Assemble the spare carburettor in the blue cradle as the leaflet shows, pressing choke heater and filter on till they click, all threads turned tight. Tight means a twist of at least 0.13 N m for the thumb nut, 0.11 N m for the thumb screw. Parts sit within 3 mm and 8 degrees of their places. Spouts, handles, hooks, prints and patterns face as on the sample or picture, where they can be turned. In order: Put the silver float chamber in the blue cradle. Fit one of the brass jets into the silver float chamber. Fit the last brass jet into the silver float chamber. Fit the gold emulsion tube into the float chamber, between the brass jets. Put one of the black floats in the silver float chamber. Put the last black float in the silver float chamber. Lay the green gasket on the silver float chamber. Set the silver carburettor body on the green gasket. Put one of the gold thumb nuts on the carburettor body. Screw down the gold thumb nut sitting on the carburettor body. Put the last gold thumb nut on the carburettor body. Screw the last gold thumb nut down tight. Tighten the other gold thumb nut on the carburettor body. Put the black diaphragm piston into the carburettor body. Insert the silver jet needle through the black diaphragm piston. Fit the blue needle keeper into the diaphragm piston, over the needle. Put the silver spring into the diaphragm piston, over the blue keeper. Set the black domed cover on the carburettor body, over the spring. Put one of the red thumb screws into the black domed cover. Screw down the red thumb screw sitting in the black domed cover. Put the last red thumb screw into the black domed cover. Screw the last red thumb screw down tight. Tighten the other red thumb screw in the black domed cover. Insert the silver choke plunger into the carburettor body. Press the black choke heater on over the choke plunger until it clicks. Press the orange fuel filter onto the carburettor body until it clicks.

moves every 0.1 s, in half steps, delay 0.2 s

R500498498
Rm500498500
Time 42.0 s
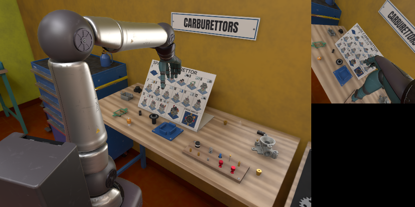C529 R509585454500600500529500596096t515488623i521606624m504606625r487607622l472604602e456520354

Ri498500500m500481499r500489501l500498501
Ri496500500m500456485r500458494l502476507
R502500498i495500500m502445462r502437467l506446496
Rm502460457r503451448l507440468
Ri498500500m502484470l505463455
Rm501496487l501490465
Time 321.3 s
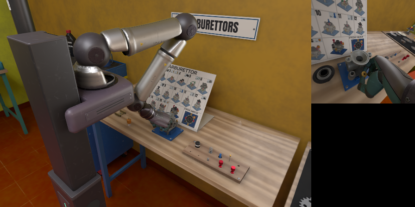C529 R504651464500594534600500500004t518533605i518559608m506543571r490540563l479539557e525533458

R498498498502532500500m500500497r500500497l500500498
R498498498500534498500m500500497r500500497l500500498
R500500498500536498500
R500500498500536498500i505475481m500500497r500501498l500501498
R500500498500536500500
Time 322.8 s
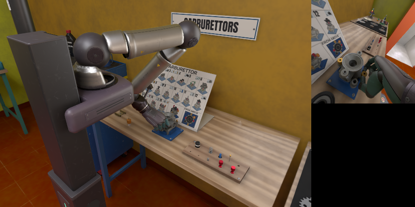C529 R504651464520594527580501440004t516534606i519559609m506545562r490542556l478542551e528539454

Rt501500500i500499500
Rt500498500i500502500
Rt500496500i500504500
Rt499491501i499508499m500499503r500499502l500499501
Rt500491501i499508498m500499506r500497503l501497503
R498498498t501497500i500504499m500500507r500499506l501498505
Rm500500506r500499504
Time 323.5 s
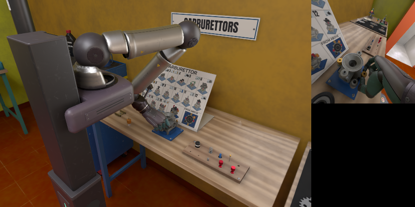C529 R504651463520594527580500440014t516527607i518566609m506544564r490542557l478541551e528539454

Ri500499500m500500505r500500503
Rt500501500m500499504r500500502l500500502
Rt500501500r500500502
Rm500500502r500500502l500500502
Rr500500502
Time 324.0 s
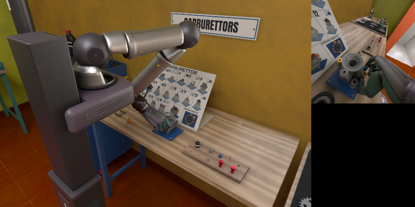C529 R504651463520594527580500440015t517526606i517568608m506543573r490540563l478539557e528539454

Rr500500502l501500502
R500500498500494500500
R500500498500480500500
R500500498500466500500
R500498498500460500500
R500498498502458500500
R502498498502458500500
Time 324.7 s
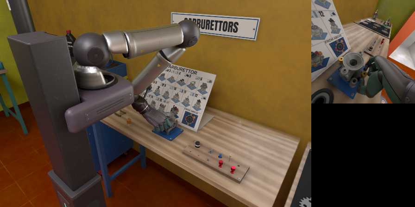C529 R504651464516594529587500451015t517526606i517568608m506544574r490540566l479539559e527538455

R499500496500458500500
R499500496500458500500
R500498498500458500500
R502498498500458500500
R500498498500466500500
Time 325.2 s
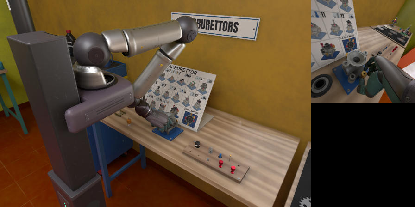C529 R504651463506594534598500482015t517526606i517568608m506544574r490540566l479539559e526535458

hold
Ri500499500
R500500500
Rt500505500i500495500
hold
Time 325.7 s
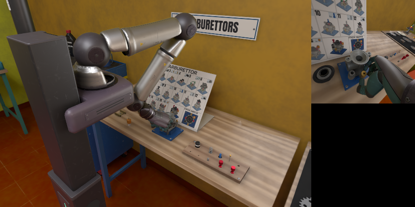C529 R504651463500594534600500500014t517527606i517567608m506544574r490540566l479539559e525533458

Ri501495500
Ri501495500
Rt500501500i500495500
Rt501502500i499500500
Rt501502498i501496498
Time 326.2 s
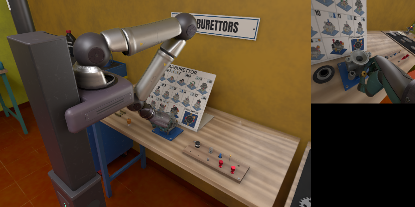C529 R504651463500594534600500500006t517532607i518562608m506544574r490540566l479539559e525533458

Rt502512493i503487492m500500497r500500498l500500498
Rt503520488i505479486r500500497
Rt503522487i505477484m500500497r500500497l501500497
R498498498500506500500t503524486i505476483m500500497r500500497
R498498498500516500500m500500497r500500497l501501498e504510489
R500498498500528500500m500500497r500500497l500500498
R500498498500534498500m500500497r500500497l500500498
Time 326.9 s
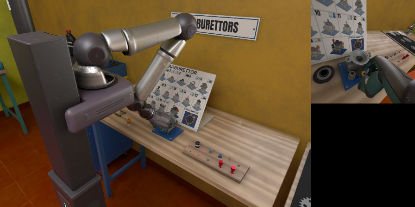C529 R504651464500594534600501498003t517534606i518560608m506544570r490540562l479539556e525533458

R500498498500536498500
R500500498502536498500i506476482m500500497r500501497l500501498
R500500498502536500500
R500500498500534500500m500500497l500501498
R500500498500534498500
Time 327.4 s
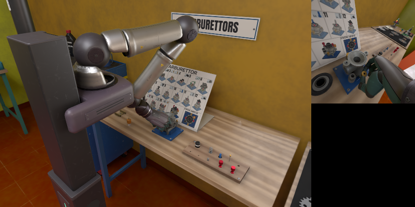C529 R504651464509594533596501473003t516534606i518560608m506544565r490540558l479540553e527536456

R498500498500534498500m500501498r499501499l500501499
R498500498500536498500
R498500498500536500500
R500500498500530500500r500502499
hold
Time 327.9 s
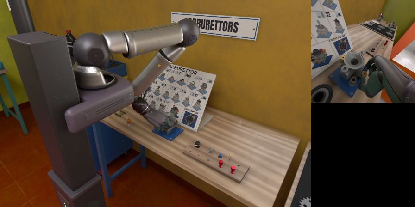C529 R504651464517594529586500449003t516534606i518560609m506545562r490541556l478541551e527538454

hold
R500500498500502498500
hold
hold
Rt503512494i503486492
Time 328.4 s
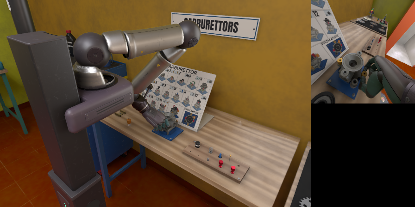C529 R504651464520594527580501440003t516534606i518560609m506545562r490543556l478541551e528539454

Rt500499500i500499500
Rt500498500i499502500
R500500498t499496500i499504500
Rt500492501i499508499m500499503r500499502l500499501
Rt501491502i499508499m500499507r500496503l501497503
Rt501497500i499504499m500498507r500499505l501498505
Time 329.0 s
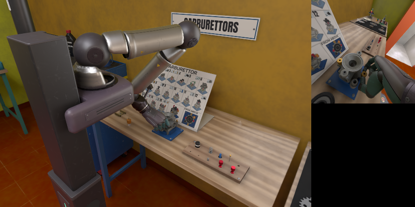C529 R504651463520594527580500440009t516530606i518563609m506545562r490543556l478541551e528539454

Rm500500506r500499504
Rt501502499i500499500m500500505r500501505l500500502
Ri500499500l500500502
Ri500499500r500500503
Rm500500501r500500502l501500502
